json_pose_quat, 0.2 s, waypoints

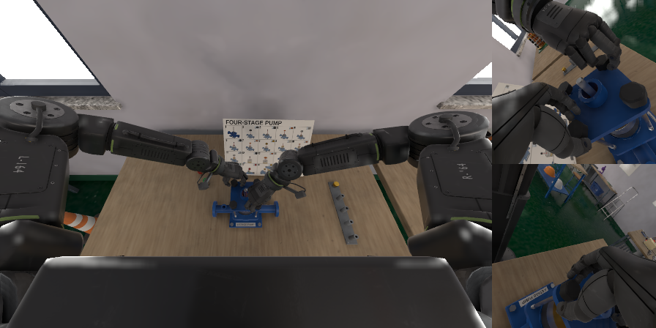R 314 -45 1026, 0 0 -100, -47 88 0, 34, tips 13 16 105, 20 63 105, 6 63 105, -8 34 53, -18 33 48. L 396 39 1027, -2 0 -100, -12 99 0, 34, tips 13 -16 105, 20 -63 105, 5 -62 105, -8 -33 54, -18 -33 50. Base. Head 0 57. Camera 125 -3 1588, 54 0 -84, 0 -100 0
{"right": {"position": [0.314, -0.045, 1.026], "rotation": [0.002, -0.242, 0.970, 0.000], "gripper": 0.034, "thumb": [0.013, 0.016, 0.105], "index": [0.020, 0.063, 0.105], "middle": [0.006, 0.063, 0.105], "ring": [-0.008, 0.034, 0.053], "little": [-0.018, 0.033, 0.048]}, "left": {"position": [0.396, 0.039, 1.027], "rotation": [0.010, 0.061, -0.998, 0.000], "gripper": 0.034, "thumb": [0.013, -0.016, 0.105], "index": [0.020, -0.063, 0.105], "middle": [0.005, -0.062, 0.105], "ring": [-0.008, -0.033, 0.054], "little": [-0.018, -0.033, 0.050]}, "base": [0.000, 0.000, 0.000], "head": [0.000, 0.999]}

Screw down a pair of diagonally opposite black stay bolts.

{"right": {"position": [0.314, -0.043, 1.026], "rotation": [0.001, -0.338, 0.941, 0.000], "thumb": [0.013, 0.017, 0.105], "ring": [-0.008, 0.034, 0.054], "little": [-0.017, 0.033, 0.049]}, "left": {"position": [0.400, 0.045, 1.026], "rotation": [0.002, 0.170, -0.986, -0.003], "ring": [-0.008, -0.033, 0.055]}}
